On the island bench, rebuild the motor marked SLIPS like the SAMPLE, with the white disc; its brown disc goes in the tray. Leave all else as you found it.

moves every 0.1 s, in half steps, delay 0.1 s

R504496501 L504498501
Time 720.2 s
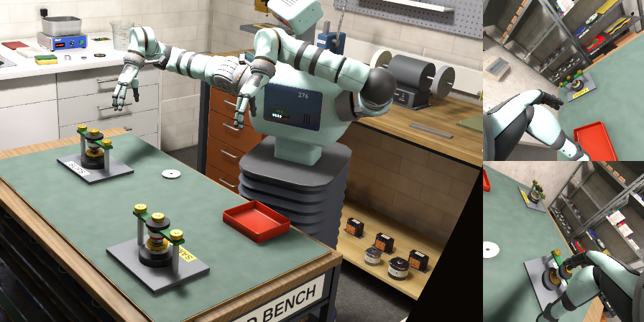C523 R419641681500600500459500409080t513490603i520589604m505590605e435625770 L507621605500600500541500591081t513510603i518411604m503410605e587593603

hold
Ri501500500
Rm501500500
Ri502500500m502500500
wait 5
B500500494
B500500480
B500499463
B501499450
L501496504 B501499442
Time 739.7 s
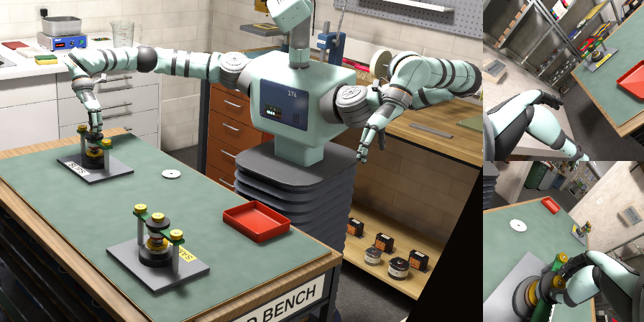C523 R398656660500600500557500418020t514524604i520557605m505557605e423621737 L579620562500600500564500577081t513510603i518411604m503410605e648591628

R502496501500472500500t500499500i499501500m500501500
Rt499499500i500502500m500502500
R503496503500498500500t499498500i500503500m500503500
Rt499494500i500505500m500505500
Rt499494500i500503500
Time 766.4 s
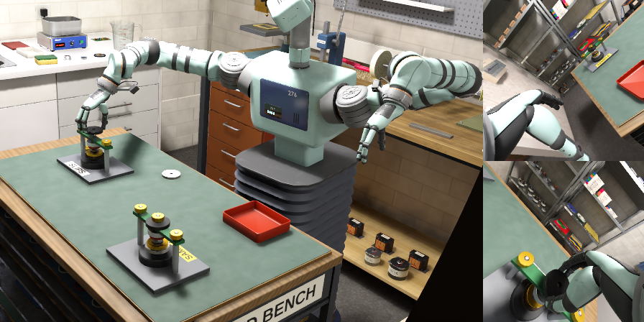C523 R398654659499600500426499433046t513510605i520568605m505569605e425616750 L579620562500600500564500577081t513510603i518411604m503410605e648591627

R531460486
R553474476
R574490468
R586498463
R594498459
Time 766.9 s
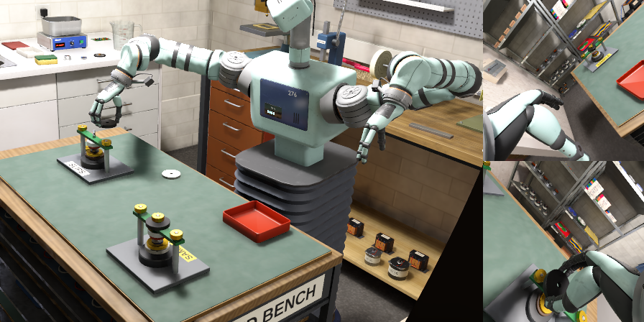C523 R412647653499600500426499433046t513510605i520568605m505569605e424612745 L579620562500600500564500577081t513510603i518411604m503410605e648591627

R596500458
R594506459
R586526463
R574548468t499512499m500494499
R553570478
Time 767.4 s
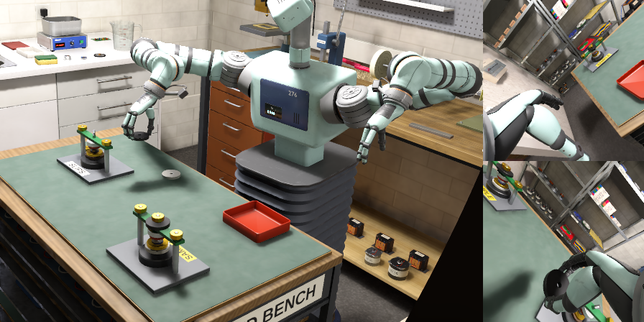C523 R437652642498600500426499433046t513510605i520568605m505569605e424612728 L579621562500600500564500577081t513510603i518411604m503410605e648591627

R531588488
R513596498
R503596503
R501578504
R501556504
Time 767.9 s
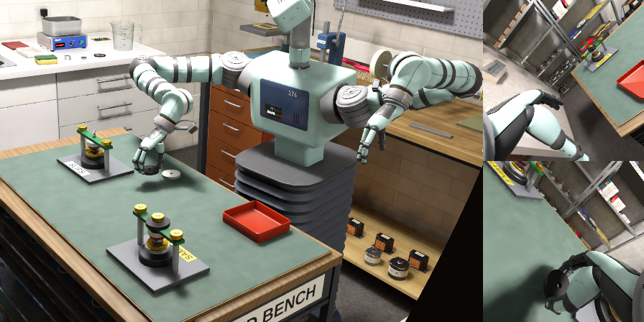C523 R443677639499600500426499433046t512510605i520568605m505569605e425625721 L579621562500600500564500577081t513510603i518411604m503410605e648591627

R501534502
R501520502t501509499i499496500m500496499
R499508504t500503500i500499500m500499500
Rt500499500i500501500m500501500
Rt500499500i500501500m500501500
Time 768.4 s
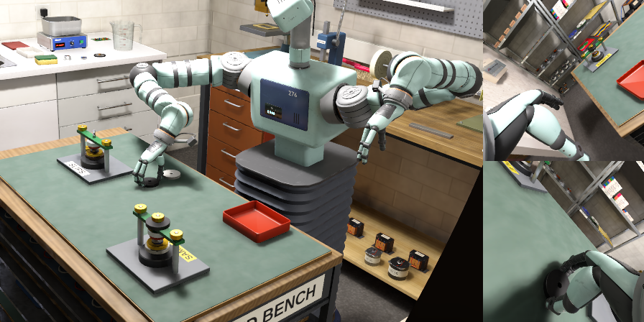C523 R443685639499600500426499433047t512509605i520568605m505570605e425631721 L579621562500600500564500577081t513510603i518411604m503410605e648591627

Rt500498500i500502500m500502500
Rt500498500i500503500m500502500
Rt500494500i500506500m500505500
Rt500493500i500507500m500506500
Rt501495500
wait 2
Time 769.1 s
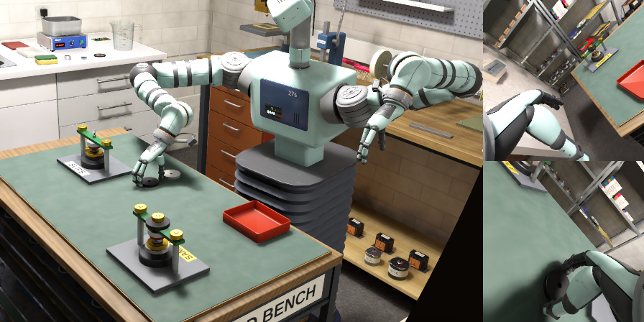C523 R443685639499600500426499433062t512502605i520576605m505577605e425631721 L579621562500600500564500577081t513510603i518411604m503410605e648591627

hold
R501498502
R501500502
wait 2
R499488502t500496500i500504500m500504500
R499472502498502499500t500495500m500505500
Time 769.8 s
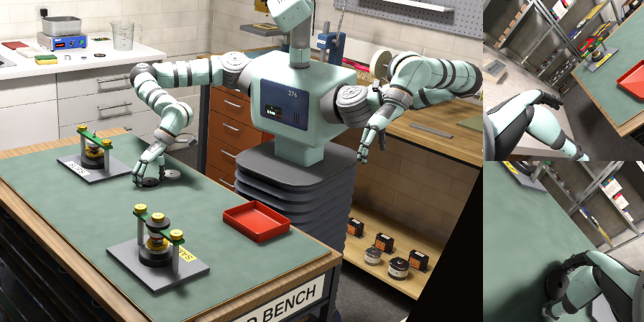C523 R443685639499600500426499433063t513501605i520577605m505578605e425632721 L579621562500600500564500577081t513510603i518411604m503410605e648591627

R499454502498516499500t500497500m500503500
R501440502500530500500
R501434502500536500500
R499432502500538500500t500502500i500497500m500497500
R499434502502538501500t500508500i500491500m500492500
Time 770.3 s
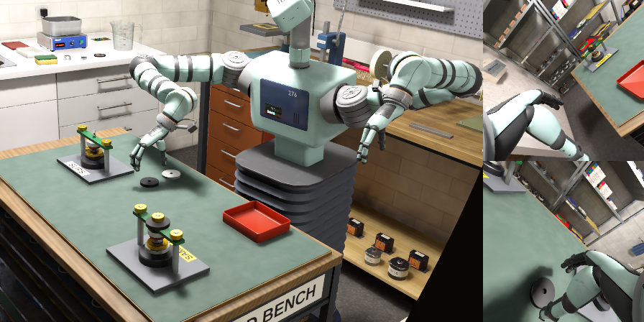C523 R443671639499600499413499451071t513497605i520581605m505581605e426623717 L579621562500600500564500577081t513510603i518411604m503410605e648591627

R495434503502538501500t500511500i500488500m500488500
R488436505500538500500t500511500i500488500m500488500
R479438508500538500500t500511500i500495500m500490500
R465446510500538500500t500503500i500495500m500495500
R457456512500538500500t500503500m500497500
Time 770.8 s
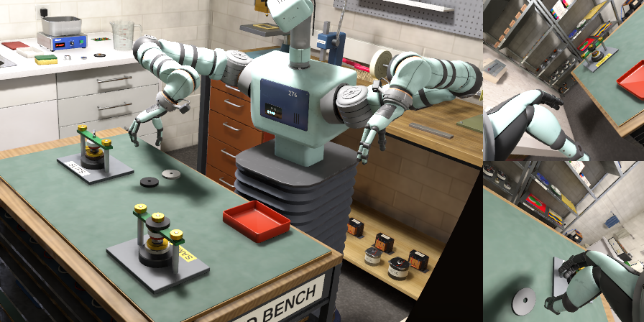C523 R438653640499600500401499489042t513512605i520567605m505566605e430604711 L579621562500600500564500577081t513510603i518411604m503410605e648591627

R447468515500536500500t500499500i500499500
R440478517500536500500t500505499i499498499m500497499
R438488517500538500500t500501500i500499500m500499500
R438494517500538500500t500502500i500498500m500499500e507484498
R440496517500536500500i500500501m500501500e507484496
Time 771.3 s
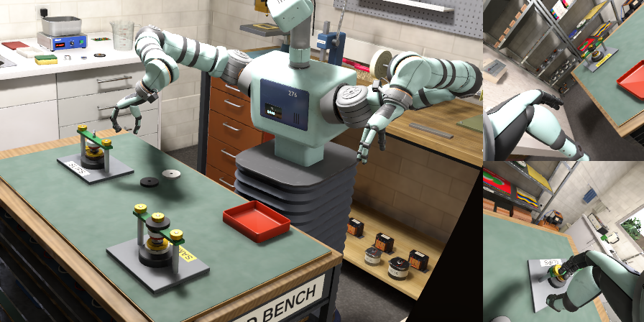C523 R423648643500600500402500522037t513514604i520564605m505563605e431599711 L579621562500600500564500577081t513510603i518411604m503410605e648591627

R440500517500536500500e508488486
R450512514499538502500e511492478
R463528512499534502500e512496474
R479530508500520500500e508502481
R494522505500506500500e501508490
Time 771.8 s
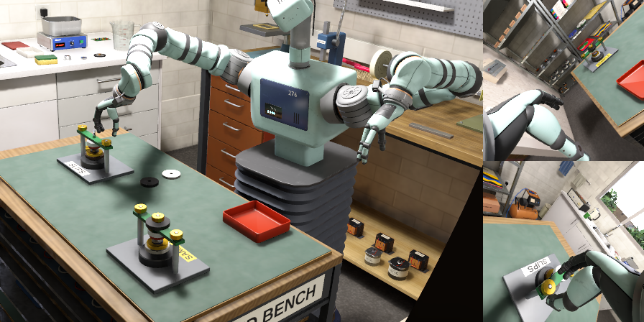C523 R410652646500600500415500553037t513514605i520564606m505564605e434595708 L579621562500600500564500577081t513510603i518411604m503410605e648591627

R501510502e500506494
hold
R501498504
hold
hold
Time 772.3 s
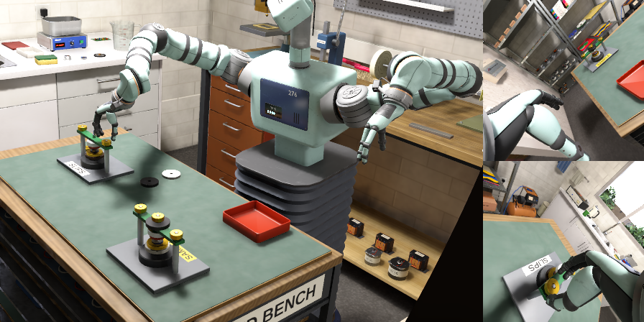C523 R410655647500600500415500553037t513514605i520564606m505564605e434596707 L579621562500600500564500577081t513510603i518411604m503410605e648591628

hold
R499498504
R499498504
R499498504
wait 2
R501504504
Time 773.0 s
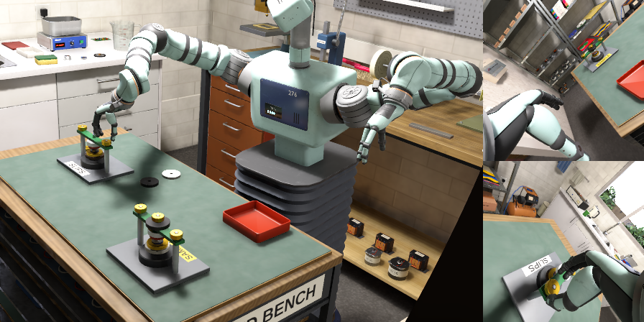C523 R410655647500600500415500553037t513514605i520564606m505564605e434596707 L579621562500600500564500577081t513510603i518411604m503410605e648591627

R501512504t500503500i500496499m500498500
R501516504t500505500i500494499m500496500
R501518502t500505500
R501512502t500502500i500499500m500499500
Rt500506499i500498500m500498500
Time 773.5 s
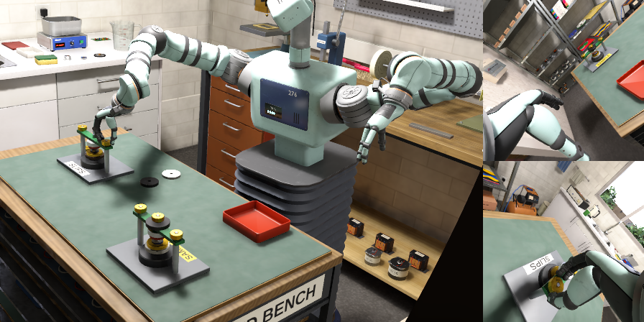C523 R410659647500600500415500553030t513518605i520559605m505561605e433598707 L579621562500600500564500577081t513510603i518411604m503410605e648591627

Rt500501499i500501500m500499500
Rt500506499i500498500m500497500
Rt501509498i499495499m500495499
Rt501513497i499493499m500494498
Rt501512497
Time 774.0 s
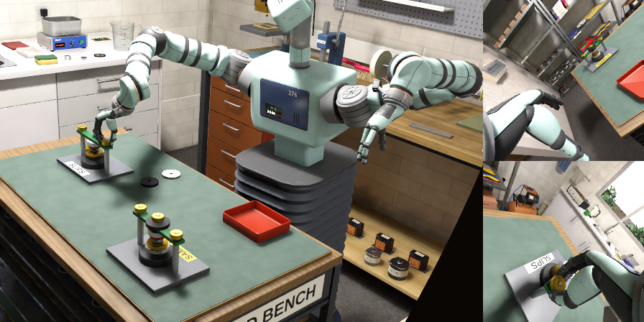C523 R410660647500600500415500553022t513522604i520557605m505557605e433598707 L579621562500600500564500577081t513510603i518411604m503410605e648591627

Rt501513497i500494499m500495499
Ri500493499
Rt501514496
Ri499493498
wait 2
R499498504500488500500
R499496504500474500500
R499496504498460499500
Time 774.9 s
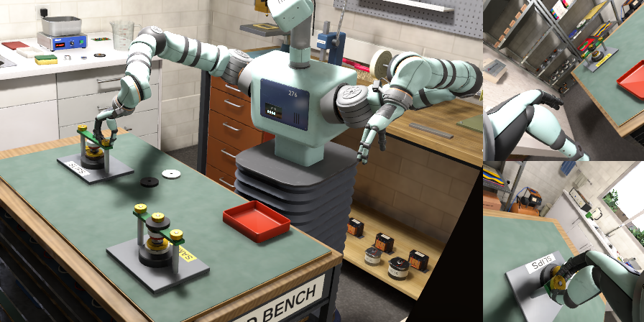C523 R410659647500600501411500545020t513523604i520556605m505556605e432598709 L579621562500600500564500577081t513510603i518411604m503410605e648591627

R499498504498450499500
R499498504500438500500
R499498504500426500500
R499498504498414499500
R499498504499402498500
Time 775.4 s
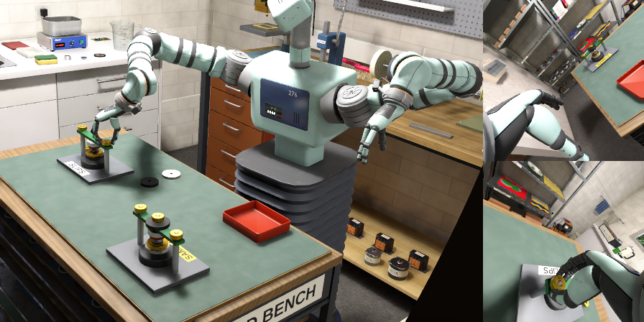C523 R410660647500600501400500492020t513523604i520556605m505556605e427603721 L579621562500600500564500577081t513510603i518411604m503410605e648591627

R499498504501394498500
R499498504500392500500
R499498504498394499500
R499498504498394499500
R499498504499394498500
